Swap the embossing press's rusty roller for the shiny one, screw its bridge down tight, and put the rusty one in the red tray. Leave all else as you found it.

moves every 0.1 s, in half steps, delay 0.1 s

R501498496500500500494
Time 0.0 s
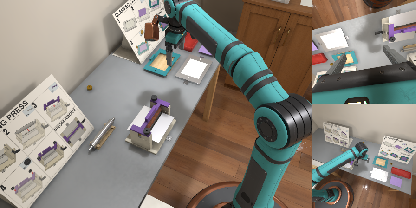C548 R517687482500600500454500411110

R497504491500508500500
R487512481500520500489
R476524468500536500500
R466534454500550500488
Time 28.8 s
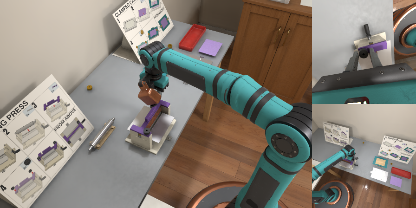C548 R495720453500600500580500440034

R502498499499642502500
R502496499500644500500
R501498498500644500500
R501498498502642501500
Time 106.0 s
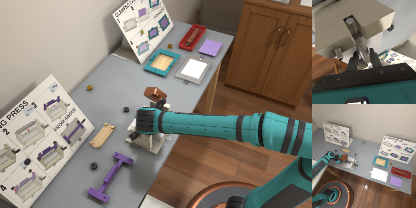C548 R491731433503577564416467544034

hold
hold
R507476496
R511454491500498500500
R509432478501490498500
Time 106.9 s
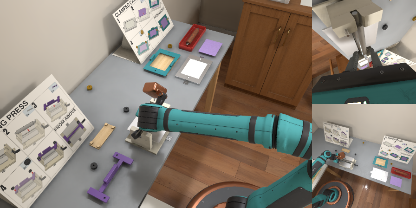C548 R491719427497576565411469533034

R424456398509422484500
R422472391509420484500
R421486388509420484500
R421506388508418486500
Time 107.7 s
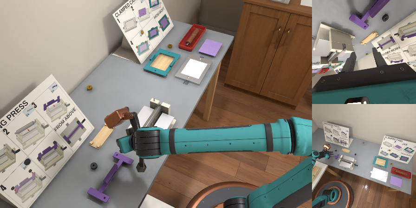C548 R468713395459574554413487452049

R446566415507428485521
R458558431505442489500
R469546449502456492500
R482526469501474496500
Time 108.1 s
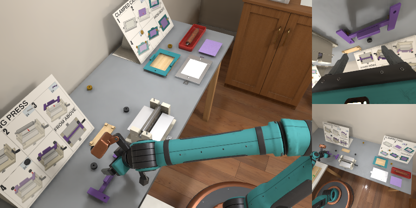C548 R457724378446576536444499417099

R492512485
hold
hold
hold
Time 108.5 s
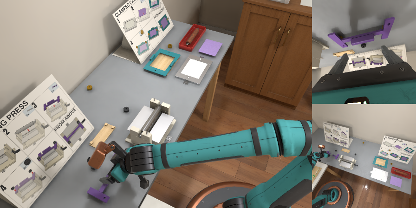C548 R455728374444577530453501412099

R498516501
R494534505500500500497
R492550506
R493554504500500500497
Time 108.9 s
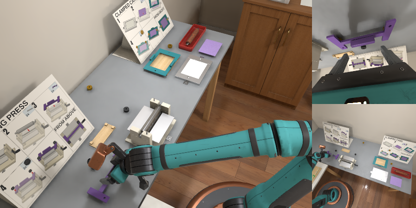C548 R454731375444577530453500412096

R498550501
R500542500
R502528501
hold
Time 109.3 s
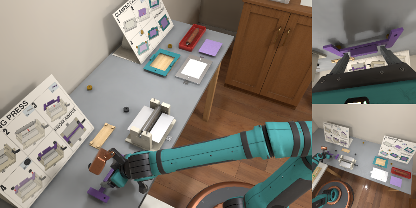C548 R453740375444577530453500412093

hold
hold
hold
R502498499500500500460
R502498499500500500460
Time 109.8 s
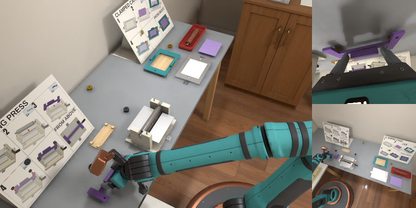C548 R453741375444577530453500412093

R502498501499500502460
R502498501499500502490
R502498501500500500490
R501498498500498500490
hold
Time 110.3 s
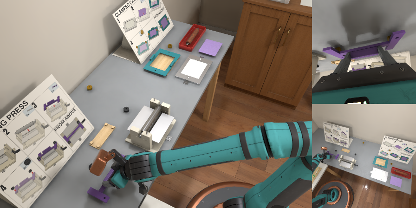C548 R453741375444577530453500412079

hold
hold
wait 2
R502476501
R505454504
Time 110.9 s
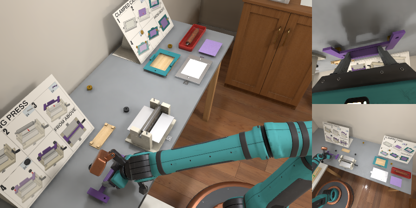C548 R453741375444577530454500411079

R514426517
R524408530
R534396546
R539390556
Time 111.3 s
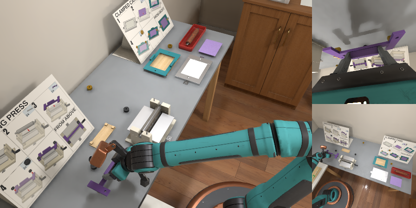C548 R455729378443577529454500411079

R545392564
R549398571
R557410580
R564428591
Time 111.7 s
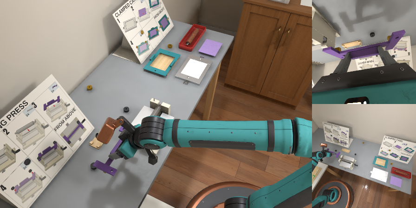C548 R462712390443577529454500411079

R570450599
R575474604
R576492609
R577504611
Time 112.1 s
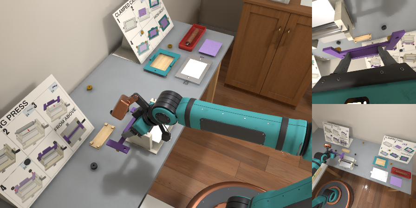C548 R474705406443577529455499411079

R576514609
R573522604
R563528588
R550530569
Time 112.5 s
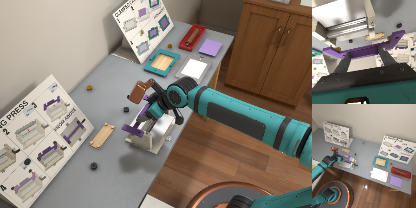C548 R484706422443577529455499411079

R533534543
R518536522
R508528507
hold
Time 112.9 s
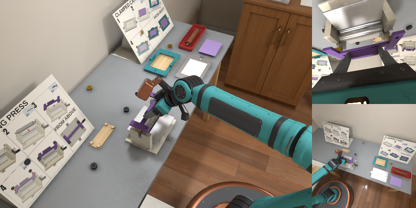C548 R491713431443577529454500411079

hold
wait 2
R502500501
R502502501
R502506501
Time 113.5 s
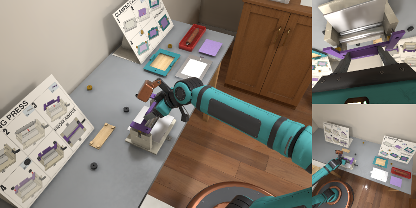C548 R491714431443577529454500411079

R502510499
R502512499
R502512499
R502512499
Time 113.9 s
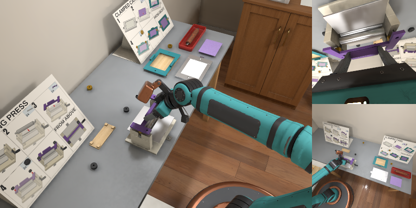C548 R491716431443577529454500411079

R502512499
R502512499
R502510499
R502508499
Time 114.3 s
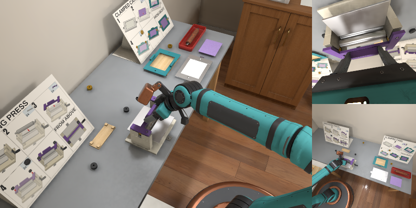C548 R491719432443577530454500411079

R502504499500500500500
hold
hold
R501498498500500500518
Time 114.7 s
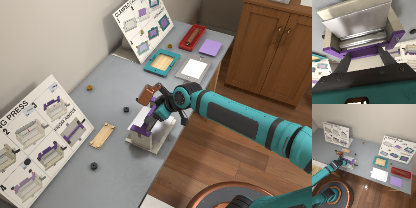C548 R491720432444577530454500411079

hold
hold
hold
hold
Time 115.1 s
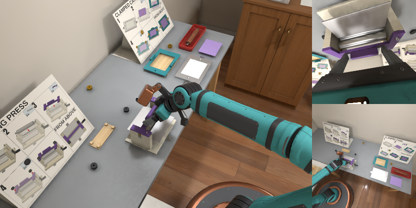C548 R491720431444577530453500411097

R502476501
R497454495500496500500
R475446478500486492500
R446454457501472484500
R419472438504458474500
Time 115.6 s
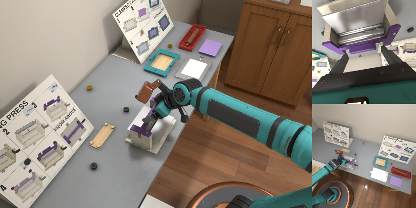C548 R490716431444577529455500411097

R402488424503450470500
R393498418504446468500
R390504414504442466500
R390512414504440466500
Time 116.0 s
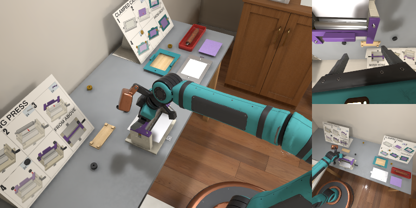C548 R475712419452586517481508402097

R392520415503440463490
R396534416503438463500
R401548420503438463482
R408564424503438463500
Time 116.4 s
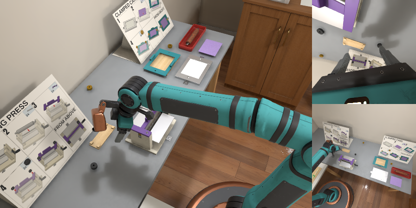C548 R459714407465593507512512401087

R415576430503440463485
R424584439502444465500
R435584447503448470493
R451570460503458476500
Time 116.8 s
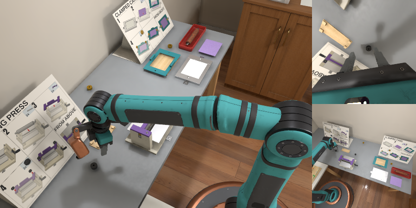C548 R442727394487599500551507414055

R465552471501470482500
R482530482501482490500
R492512491499492496500
hold
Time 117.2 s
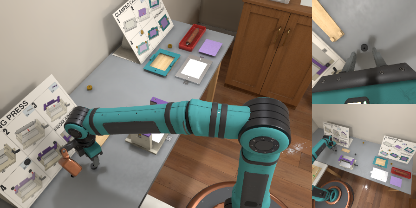C548 R434737388499600501568501427048

hold
hold
hold
R502498501
hold
R501498502
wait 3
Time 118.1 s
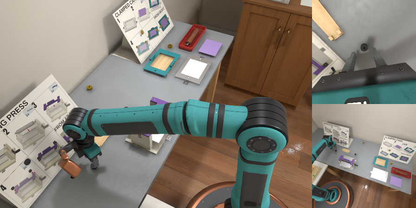C548 R434738388500600500569500427048

R502514499
R502530499500500500496
R502542499
R502544501500500500496
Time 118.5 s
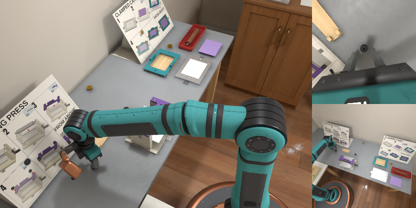C548 R434741388500600500569500427044

R504542499
R502536501
R502522501
hold
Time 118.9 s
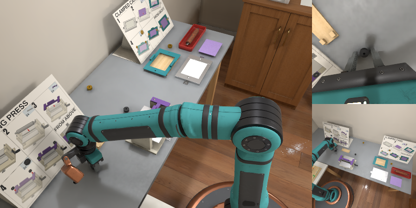C548 R434747388500600500569500427040

hold
hold
R502498499500500500460
hold
hold
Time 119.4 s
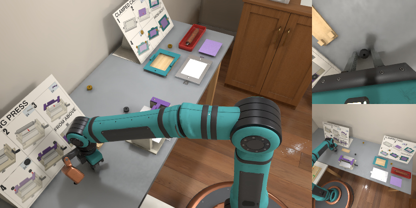C548 R434749388500600500569500427036

R502498501
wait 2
R502476501
R506454502
R520424508499498502500
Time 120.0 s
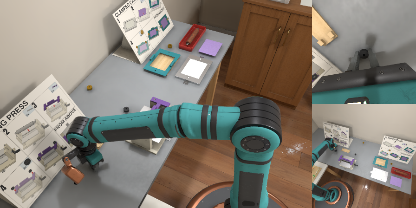C548 R434749388500600500569500427026

R538406514
R552390520500496500500
R561388525500496500500
R571392528501494498500
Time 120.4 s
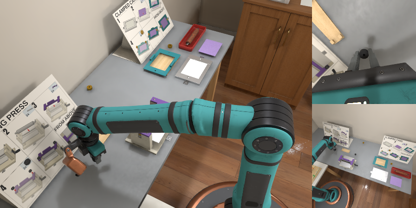C548 R439734390499600500570500428026

R582400533
R597420538501496498500
R609442541500494500500
R618466546
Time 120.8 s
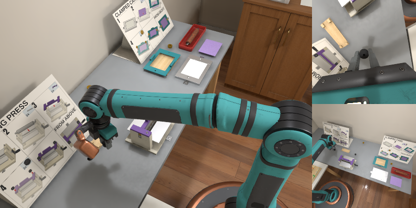C548 R452718395500600500572500430026

R623484548501494498500
R623494548
R620498547502496499500
R603504540
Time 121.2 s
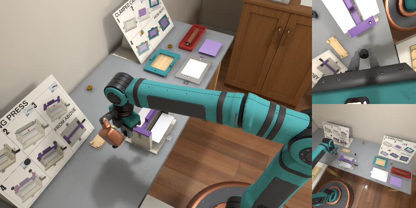C548 R472713403500600499574500433026

R582510531502496501500
R552524520501498498500
R528532511
R511526505
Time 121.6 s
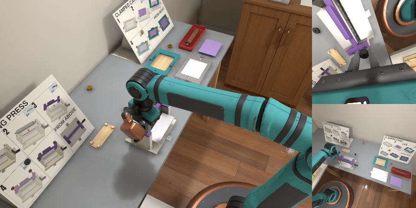C548 R486715409499600500575500434026

hold
hold
hold
hold
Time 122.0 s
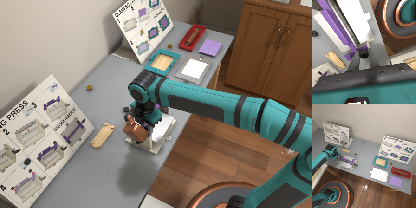C548 R487719410500600500575500434026

R501502498
R501506498
R501508498
R501508498
hold
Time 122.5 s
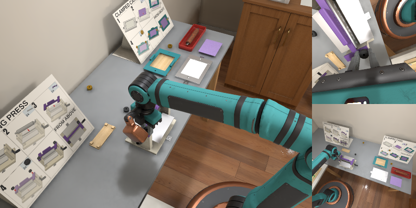C548 R487720410500600500575500434026

R502502499499506502500
R502500499499542502500
R502500499500584500500
R502500499500614500500
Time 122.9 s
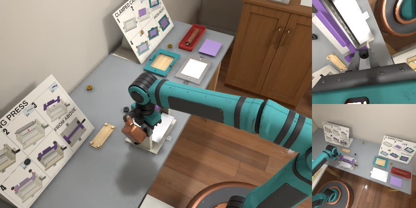C548 R487720409500600500567500425026

R502500499500626500500
R502500499500630500500
R502500499500632500500
R502500499500632500500
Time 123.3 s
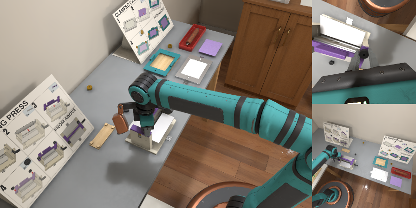C548 R487720409500600500501500400026

R502500499500632500500
R502500499500630500500
R501500498500630500500
R501500498500632500500
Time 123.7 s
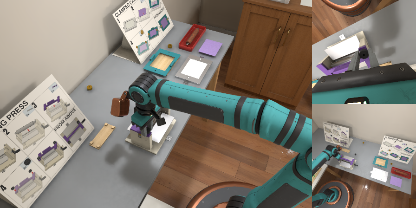C548 R487720409500600500431500427026

R501500498500632500500
R501500498500632500500
R502500501500630500500
R502500501500630500500
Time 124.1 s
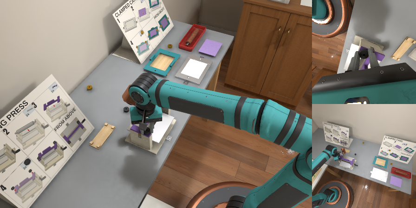C548 R487720409500600500400500495026

R502500501500630500500
R502500501500632500500
R502500501500632500500
R502500501500632500500
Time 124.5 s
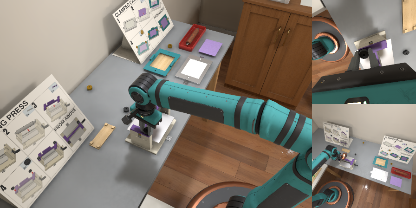C548 R487720409500600500425500566026

R502500501500630500500
R502500501500630500500
R502500501500626500500
R502500501500602500500
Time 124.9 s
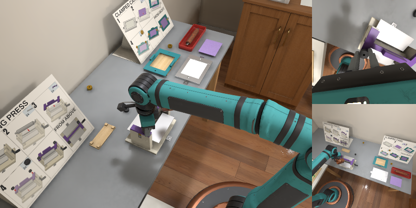C548 R487720409500600500491500600026

R502500499500572500500
R502496499500540500500
R502492499
hold
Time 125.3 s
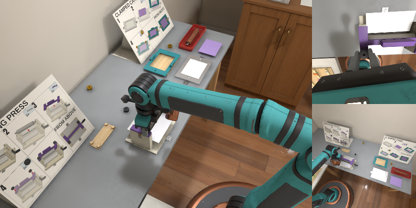C548 R487720409500600500529500596026

hold
hold
R502494499
R504498499500500500510
R504498499500500500508
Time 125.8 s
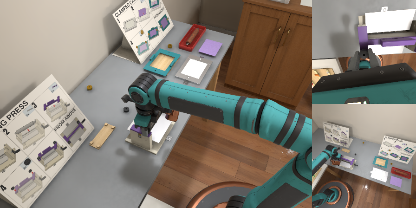C548 R487720409500600500532500595026

hold
R500500500
R500500500500494500500
R500498500500454500500
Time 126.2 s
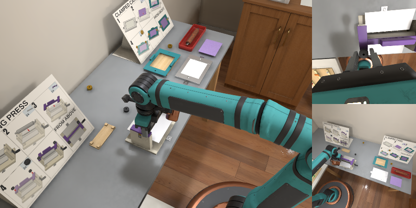C548 R487720409500600500532500595034

R502498499500410500500
R502498499500376500500
R502498499500362500500
R501498498500358500500
